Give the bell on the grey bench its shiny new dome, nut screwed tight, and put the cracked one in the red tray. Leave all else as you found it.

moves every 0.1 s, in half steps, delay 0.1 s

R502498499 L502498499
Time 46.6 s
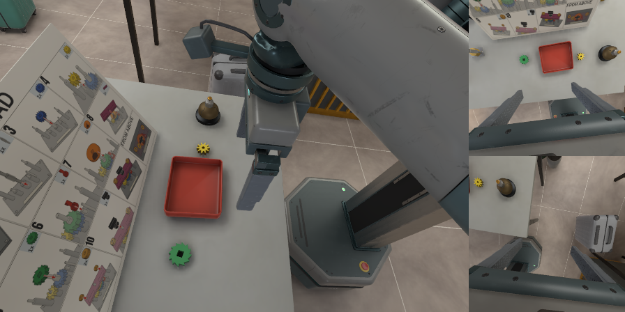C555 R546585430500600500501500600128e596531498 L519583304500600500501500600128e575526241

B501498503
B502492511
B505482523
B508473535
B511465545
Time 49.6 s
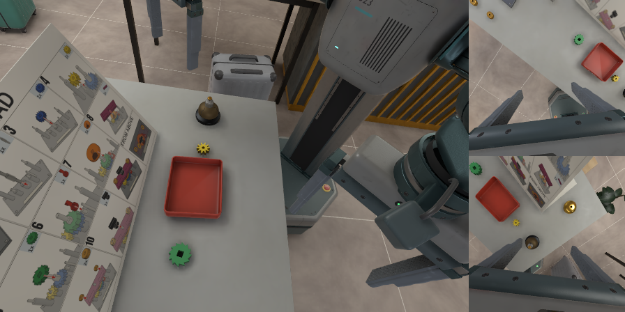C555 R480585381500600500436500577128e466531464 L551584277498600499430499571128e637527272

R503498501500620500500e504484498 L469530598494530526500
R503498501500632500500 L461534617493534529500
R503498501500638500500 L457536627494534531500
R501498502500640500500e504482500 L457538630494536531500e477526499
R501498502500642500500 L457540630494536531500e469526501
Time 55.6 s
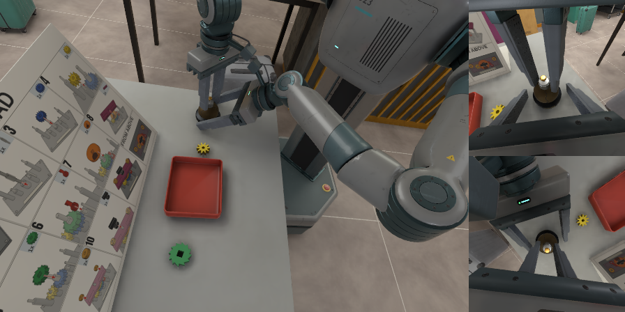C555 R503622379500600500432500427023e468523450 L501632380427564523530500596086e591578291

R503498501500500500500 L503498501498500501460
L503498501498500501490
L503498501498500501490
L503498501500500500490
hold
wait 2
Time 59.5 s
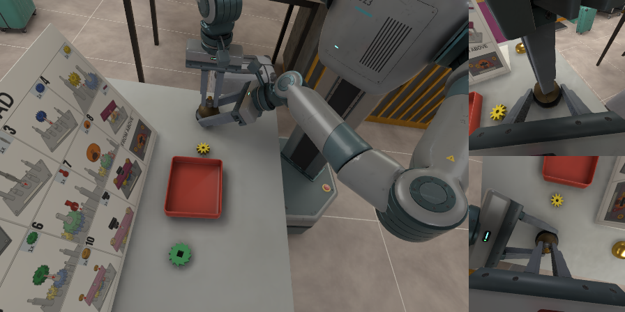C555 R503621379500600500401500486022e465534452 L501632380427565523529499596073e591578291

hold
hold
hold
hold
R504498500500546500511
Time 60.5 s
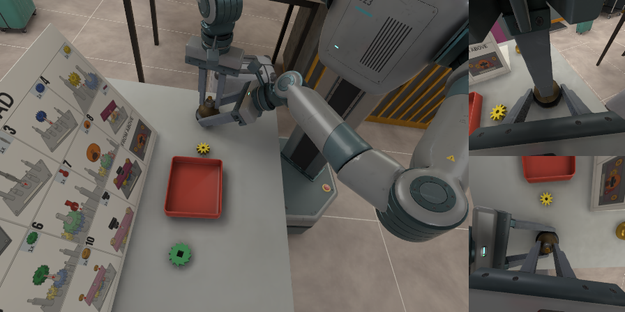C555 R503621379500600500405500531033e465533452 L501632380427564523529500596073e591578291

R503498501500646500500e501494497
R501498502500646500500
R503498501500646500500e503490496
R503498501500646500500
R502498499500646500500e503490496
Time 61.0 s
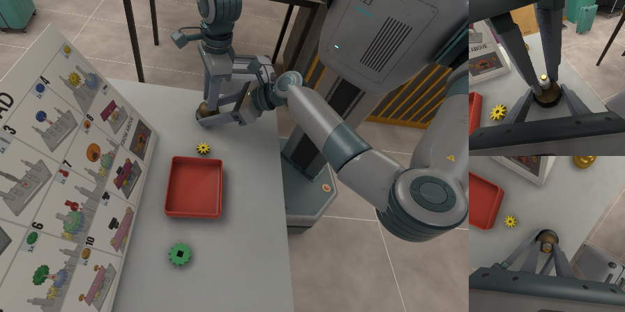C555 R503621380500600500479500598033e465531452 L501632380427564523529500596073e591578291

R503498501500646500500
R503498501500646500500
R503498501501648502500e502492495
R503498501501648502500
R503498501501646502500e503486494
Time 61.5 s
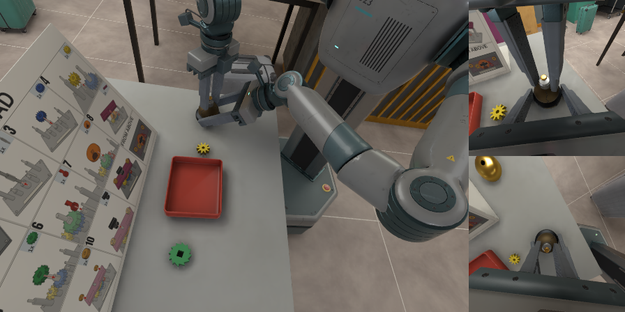C555 R503621380500600500574500567033e466530452 L501632380427565523529500596073e591578291

R504496500498646501500
R504496498498646501500
R503498501498646501500e504488495
R503498501500646500500
R503498501500646500500
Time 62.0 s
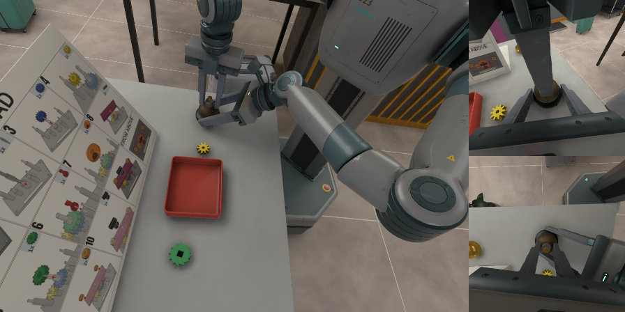C555 R503621380500600500595500469033e466528451 L501632380427565523529500596073e591578291

R504498498500646500500e502492492
R502498499501646502500
R503498501501646502500
R503498501500646500500e505488493
R503498501500646500500
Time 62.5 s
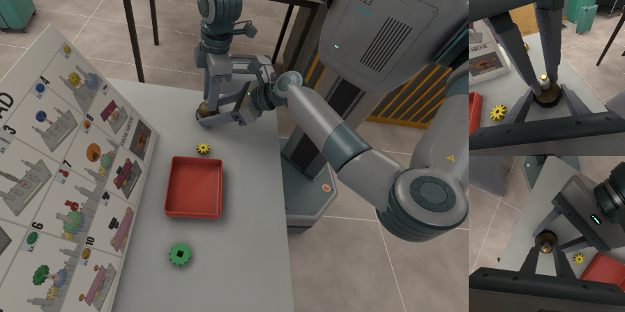C555 R503621379500600500511500401033e467525450 L501632380427564523529499596073e591578291

R503498501500646500500
R503498501500640500500e503490494
R503498501500600500500
R503498501500556500500
R503498501
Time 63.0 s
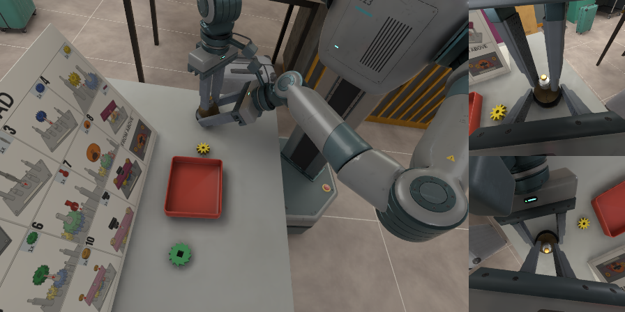C555 R503621379500600500435500424033e468523450 L501632380427564523529500596073e591578291

R503498501501504502467
hold
hold
R503498501500500500500
hold
hold
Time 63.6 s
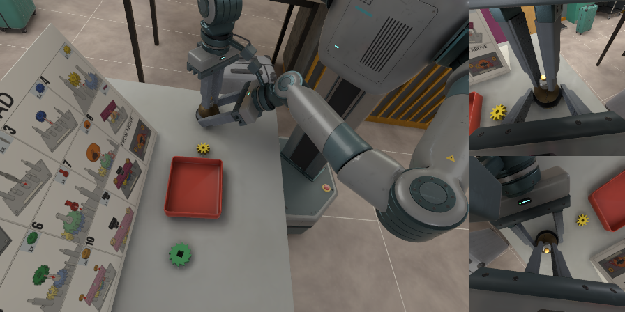C555 R503621380500600500432500427022e468522450 L501632380427564523529500596073e591578291

R503498501500492500500
R503498501500454500500
R503498501500410500500
R503498501500376500500e497512499
R503498501500360500500
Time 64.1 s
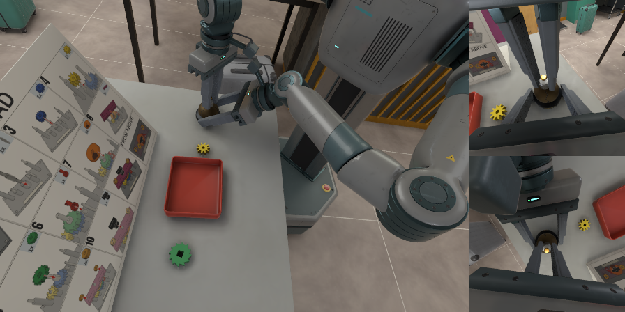C555 R503621380500600500448500415022e468523450 L501632380427565523529500596073e591578291

R502496499500356500500
R502496499500356500500e497512499
R502496499500356500500
R504496498500356500500e497508499
R504496498500354500500
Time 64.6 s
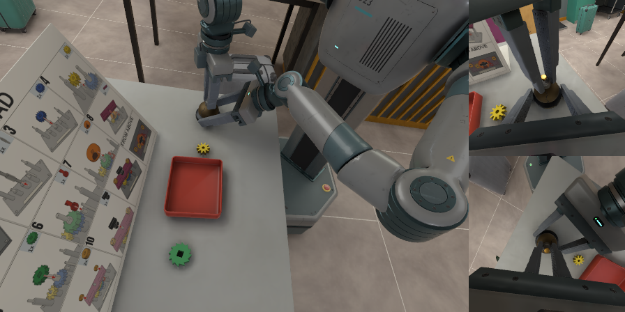C555 R503621380500600500545500410022e467526451 L501632380427564523529499596073e591578291

R504496498500354500500e497510499
R504496498500354500500
R504496498499356498500e498510501
R504496498499356498500
R504496498499356498500
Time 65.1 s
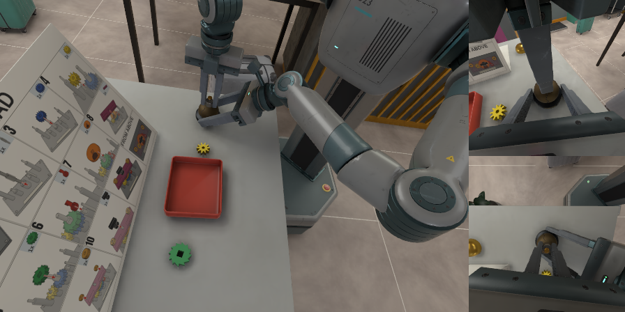C555 R503621380499600500600501493022e466528451 L501632380427564523529499596073e591579291

R504496498500354500500e497510499
R505496497500354500500
R506496499500354500500e498506496
R506496499500356500500
R506498499501356497500
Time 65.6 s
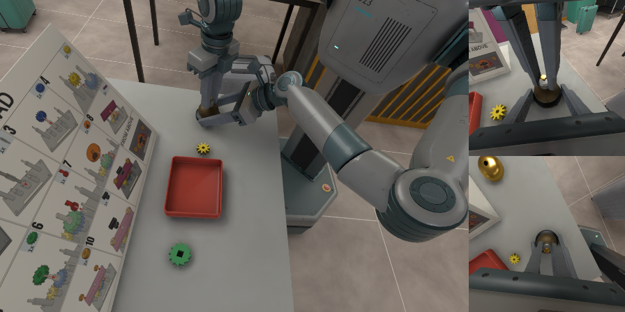C555 R503621380499600500548500588022e466530452 L501632380427564523529499596073e591578291

R504498500501356497500e499510498
R504498500501354497500
R504498500500354500500
R504496500500354500500e500508496
R504496500500356500500
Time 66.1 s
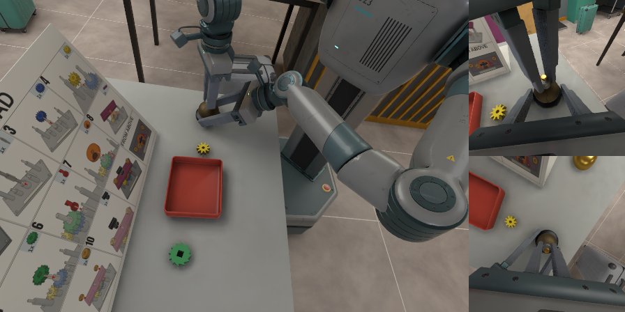C555 R503621379500600500449500586022e465532452 L501632380427565523529500596073e591578291

R504496500502356499500
R504494500500356500500e499506498
R504492500500354500500
R504490500500362500500
R504490500500400500500
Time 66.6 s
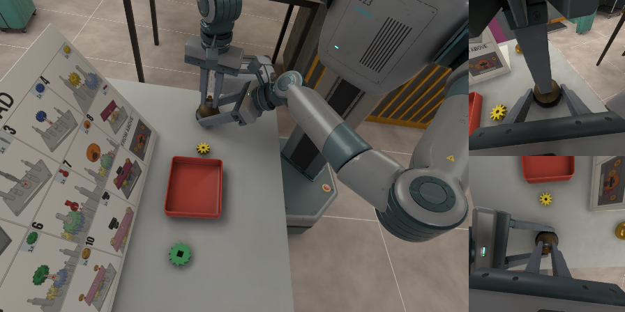C555 R503621379500600500401500511022e465533452 L501632380427565523529500596073e591578291

hold
hold
hold
hold
hold
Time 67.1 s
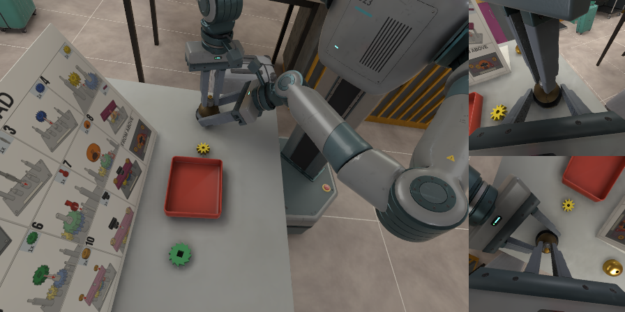C555 R503621380500600500405500468022e465534452 L501632380427564523529500596073e591578291

R503494501500544500511e503492496
R503496501500590500500
R503500501500628500500e501494497
R503504501500640500500
R503504501500644500500e502494495
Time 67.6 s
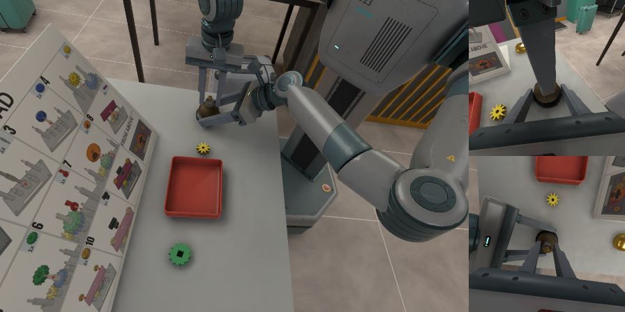C555 R503620379499600500401499516033e465533452 L501632380427565523530500596073e591578291

R503502501500646500500
R503500501500646500500e503490496
R503498501500646500500
R503496501500646500500e503488496
R503498501500646500500
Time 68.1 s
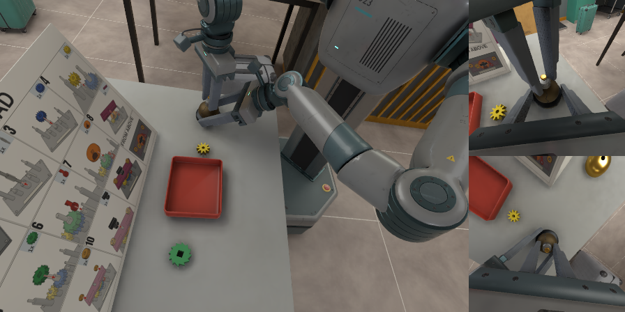C555 R503621380500600500464500593033e465531452 L501632380427565523530500596073e591578291

R503498501498646501500
R504498500498646501500e503492496
R504498500498646501500
R502498499500646500500
R503498501500648500500e503490494
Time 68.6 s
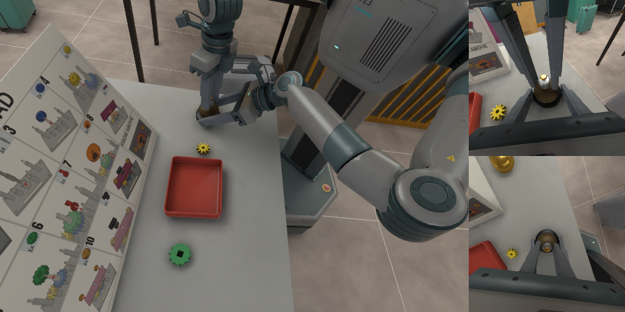C555 R503621379500600500562500578033e466529452 L501632380427565523530500596073e591578291

R503498501500648500500
R503498501500646500500
R503498501500646500500e503492494
R502498499500646500500
R502498499501646502500
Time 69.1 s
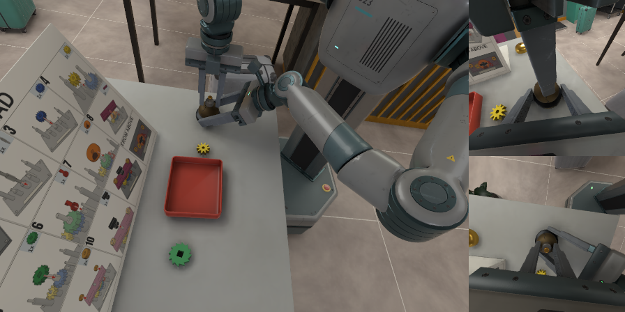C555 R503621380500600500599500485033e466528452 L501632380427565523530500596073e591578291

R502496499501646502500e503486494
R503496501501646502500
R503496501498646501500
R503498501498646501500e504488495
R503498501500646500500
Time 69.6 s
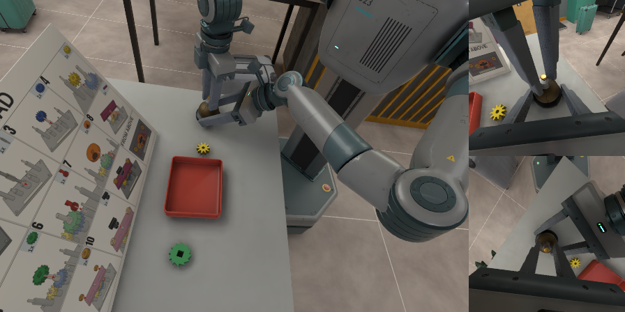C555 R503621380500600500527500404033e467525451 L501632380427565523530500596073e591578291

R503498501500646500500
R503498501500646500500e506486490
R503500501500640500500
R503498501500600500500
R503498501500556500500
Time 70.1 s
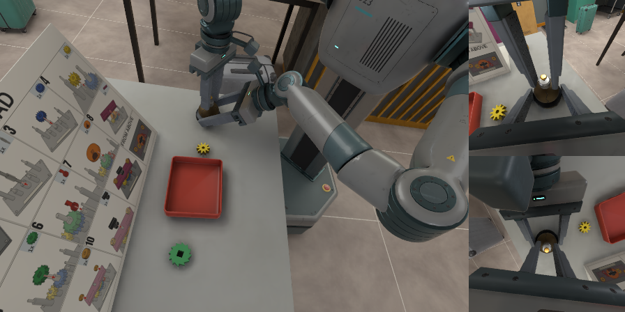C555 R503621380500600500439500420033e468522450 L501632380427565523530500596073e591578291

hold
R504498498501504502467
hold
hold
R503498501500500500500
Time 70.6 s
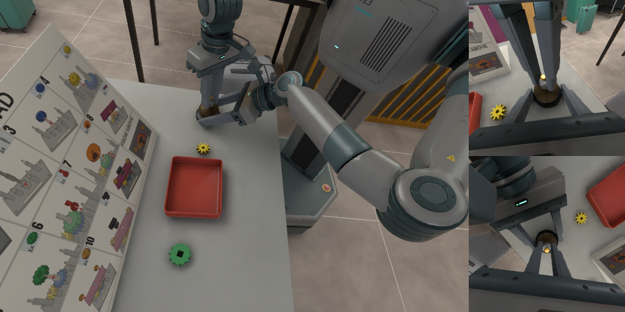C555 R503621380500600500428500431022e468522450 L501632380427564523529499596073e591578291

hold
hold
R503498501500492500500
R504498500500454500500
R504498500500408500500
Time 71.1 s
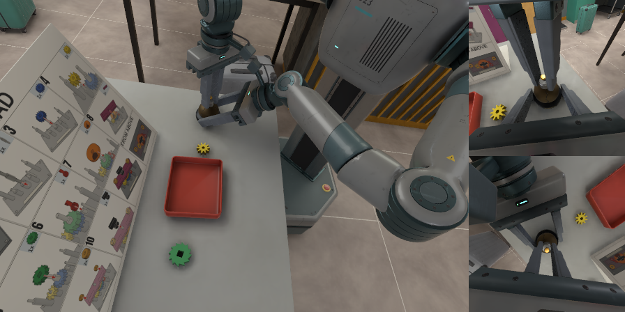C555 R503621380500600500430500429022e468522450 L501632380427565523530500596073e591578291

R504498500500374500500e498510496
R504498500500360500500
R504498500500356500500
R504498498500354500500e496516500
R502498499500354500500
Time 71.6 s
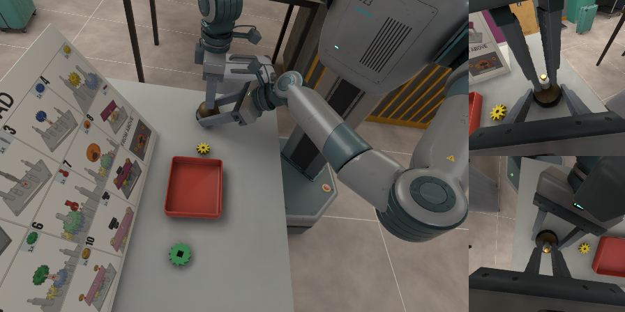C555 R503621380500600500521500402022e467525451 L501632380427564523529500596073e591578291

R502498499500354500500e497512499
R502498499500354500500
R504498498500352500500
R504498498500352500500e496514500
R504498500500354500500
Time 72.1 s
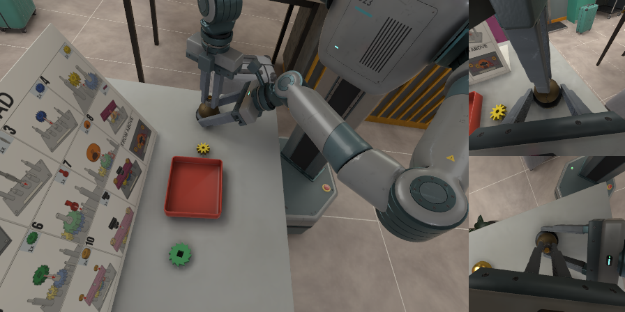C555 R503621380500600500595500470022e466527451 L501632380427565523529499596073e591578291

R504498500500354500500e497508499
R504498500500354500500
R504498500500354500500
R504498498502354499500e496512500
R504498498502354499500
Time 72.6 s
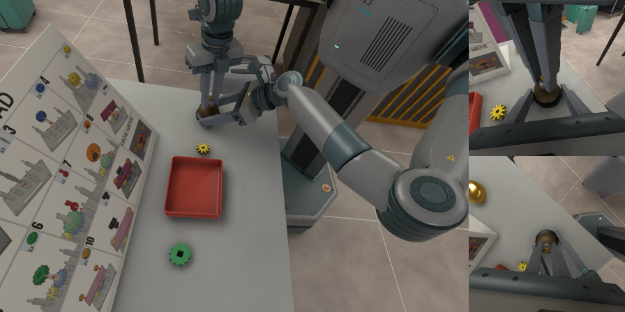C555 R503621380499600500581501559022e466529452 L501632380427564523529500596073e591578291

R504498500502354499500e497508499
R504498500500354500500
R504498500500354500500e498506501
R504498500500354500500
R504498500502354499500
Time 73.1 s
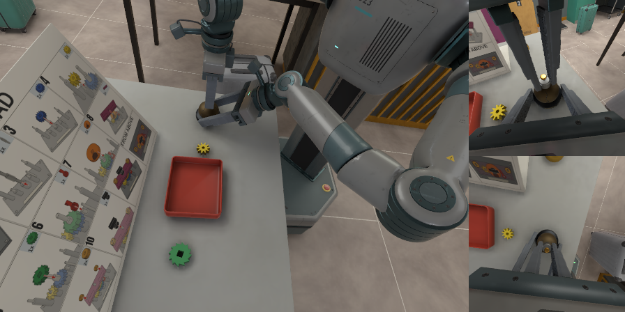C555 R503621380499600500490500599022e465531452 L501632380427565523529500596073e591578291

R504498500502354499500e497508499
R504498500502352499500
R504496500500352500500
R504494500500354500500e498506501
R504492500500354500500
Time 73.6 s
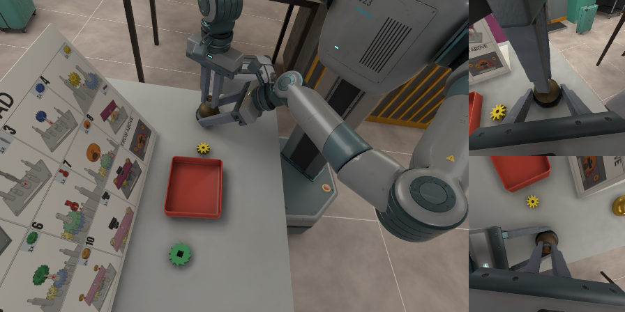C555 R503621380499600500405500531022e465533452 L501632380427565523529500596073e591578291

R504490500502362499500
R504492500502400499500
hold
R502492499499480498500
hold
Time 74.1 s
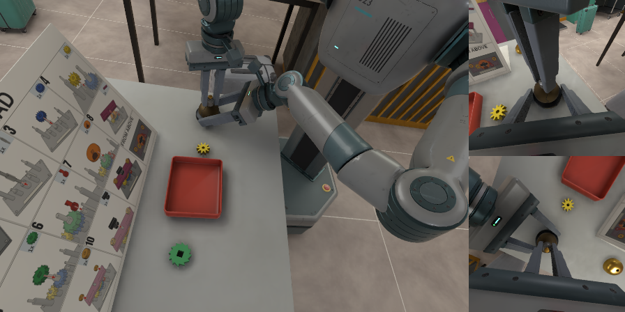C555 R503620380499600500405500468022e465534452 L501632380427564523529500596073e591578291

hold
R504494500500500500500
R504494500500524500511e503490494
R504496500500568500500
R503500501500610500500
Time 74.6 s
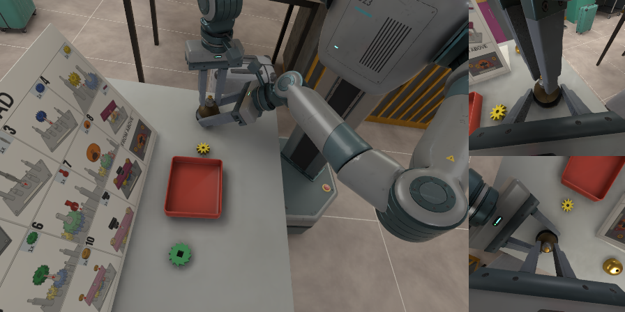C555 R503620379500600500402500479033e465533453 L501632380427564523530500596073e591578291

R503504501500634500500e500498496
R503504501500642500500
R503502501500646500500e502492495
R503500501500646500500
R503498501500646500500e503490496
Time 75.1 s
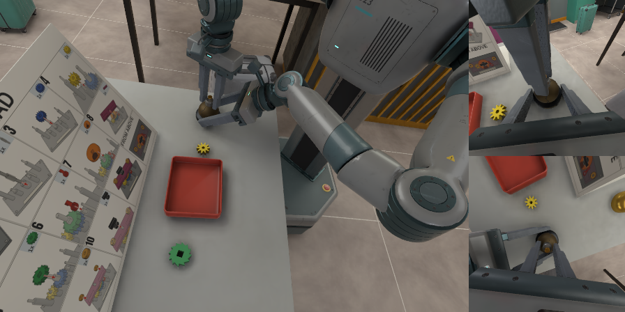C555 R503621379500600500422500563033e465533452 L501632380427564523530500596073e591578291

R503498501500646500500
R503498501500646500500e503490496
R503498501500648500500
R503498501500648500500
R503498501500646500500e503492494
